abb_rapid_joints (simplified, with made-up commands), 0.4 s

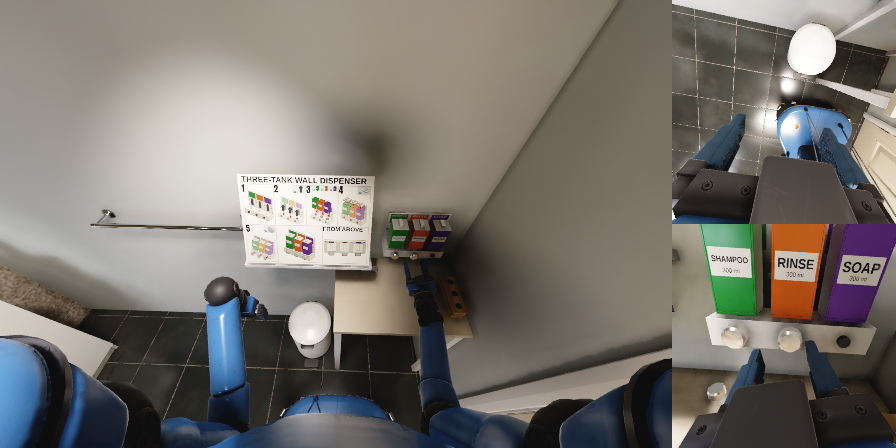R joints 16 0 71 131 -25 -149, 610 -297 147, 100 4 -5, 5 -97 24, 54. L joints 17 -8 121 2 -107 -16, 382 300 166, 10 0 -99, 0 -100 0, 94. Torso joints 800. Base. Camera 109 2 926, 68 2 -74, 3 -100 0
T_ROB_R: MoveAbsJ [16.2,-0.5,70.6,131.4,-24.8,-149.0], v10, fine, tool0;
T_ROB_R: g_MoveTo 53.7;
T_ROB_L: MoveAbsJ [16.9,-8.2,120.9,1.9,-107.1,-16.4], v10, fine, tool0;
T_ROB_L: g_MoveTo 94.0;
Set_torso [800.4];
Set_base [0.0,0.0,0.0];

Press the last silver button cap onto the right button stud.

T_ROB_R: MoveAbsJ [17.0,-1.3,72.2,115.9,-26.2,-151.1], v200, fine, tool0;
Set_base [0.2,0.0,0.0];
